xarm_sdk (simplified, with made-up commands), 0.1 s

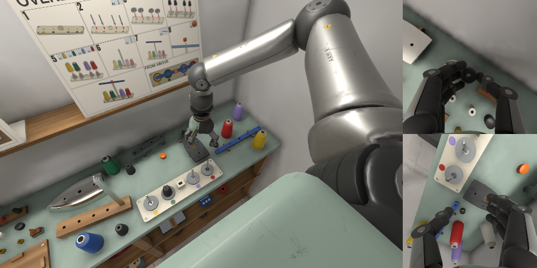R 494 -283 151, 2 -3 -100, 80 60 0, 65, tips 0 -42 145, 23 40 147, 0 40 146, -23 39 147. L 668 552 60, 52 25 -82, 50 -86 5, 26, tips 0 21 145, 23 -15 145, 0 -24 147, -23 -16 146. Base. Camera 120 -40 752, 53 -34 -78, -54 -84 0
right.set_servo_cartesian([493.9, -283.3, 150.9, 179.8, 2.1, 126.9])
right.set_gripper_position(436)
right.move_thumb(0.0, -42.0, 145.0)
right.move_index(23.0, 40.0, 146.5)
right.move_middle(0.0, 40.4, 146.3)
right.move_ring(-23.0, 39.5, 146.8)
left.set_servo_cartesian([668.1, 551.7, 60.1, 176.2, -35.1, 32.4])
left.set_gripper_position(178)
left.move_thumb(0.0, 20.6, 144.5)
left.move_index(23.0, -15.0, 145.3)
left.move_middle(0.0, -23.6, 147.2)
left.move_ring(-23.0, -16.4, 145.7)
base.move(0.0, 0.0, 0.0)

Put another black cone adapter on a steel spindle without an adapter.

right.set_servo_cartesian([494.0, -283.3, 150.8, 179.8, 2.1, 126.9])
right.set_gripper_position(433)
right.move_thumb(0.0, -42.1, 144.9)
right.move_index(23.0, 41.0, 146.7)
right.move_ring(-23.0, 39.5, 146.9)
left.set_servo_cartesian([666.4, 550.9, 77.1, 173.3, -38.3, 34.2])
left.set_gripper_position(79)
left.move_thumb(0.0, 12.6, 142.5)
left.move_index(23.0, -14.0, 145.3)
left.move_middle(0.0, -12.6, 144.2)
left.move_ring(-23.0, -14.4, 144.7)
base.move(-0.1, -0.3, 0.0)
